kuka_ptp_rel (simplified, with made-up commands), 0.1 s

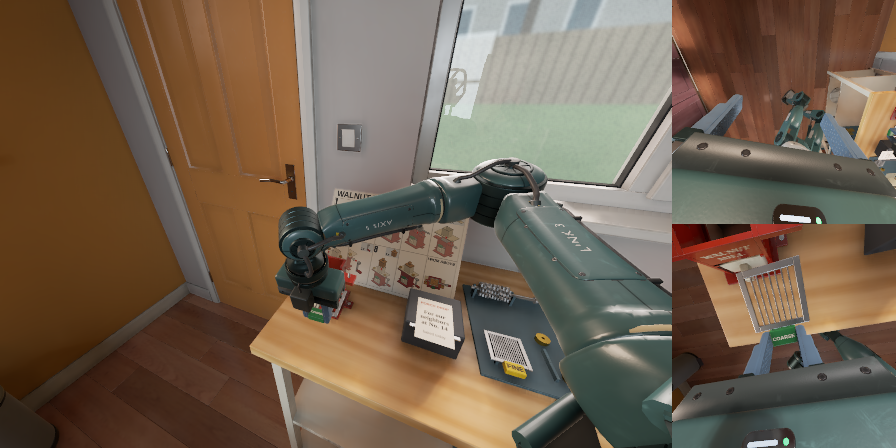R joints 104 31 -103 113 -89 86 121, 417 -110 129, 12 -12 -99, -65 -76 1, 33. L joints 22 131 0 92 132 -110 32, 268 469 426, 0 0 -100, 50 -87 0, 110. Torso joints 345. Base. Head -21 29. Camera 114 -33 500, 82 -32 -48, -36 -93 0

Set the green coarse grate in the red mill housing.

R: PTP_REL {A1 -0.34, A2 -0.59, A3 -0.14, A4 -1.06, A5 -0.29, A6 -0.19, A7 -0.04}
R: GRIP(27.6)
